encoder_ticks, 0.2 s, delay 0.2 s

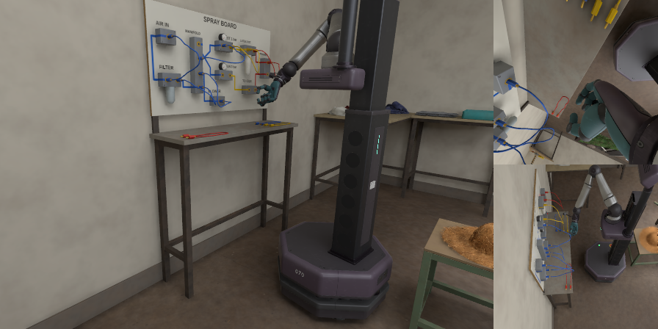R joints 54 62 51 124 10 16 67, 424 137 950, 15 98 -12, 3 -13 -99, 10, tips 18 29 107, 18 65 108, 6 44 74, -10 40 66, -22 39 60. Torso joints 762. Base. Camera -670 1207 996, 71 -66 -25, -67 -74 2
2662,2750,2623,3458,2159,2227,2810,10,18,29,107,18,65,108,6,44,74,-10,40,66,-22,39,60,762,0,0,2048

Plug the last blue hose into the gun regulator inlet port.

2560,2762,2462,3350,1881,2054,2735,10,18,29,107,18,65,108,6,44,75,-10,40,65,-22,39,59,762,0,0,2048
